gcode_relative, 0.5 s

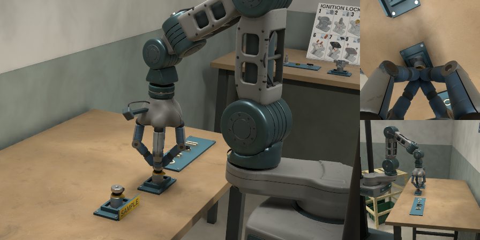R 463 68 64, 0 -1 -100, 58 -82 1, 7, tips 0 -14 154, 13 0 154, 0 12 154, -13 0 154. Camera -353 1112 594, 56 -77 -31, -80 -60 6

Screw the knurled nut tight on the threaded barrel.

G91 G1 X0.1 Y-0.2 Z0.8 A0.0 B0.0 C0.0 S37.6
M100 (thumb) 0.0 -9.7 2.4
M100 (index) 12.2 0.0 3.1
M100 (middle) 0.0 12.3 3.1
M100 (ring) -12.8 0.0 3.4
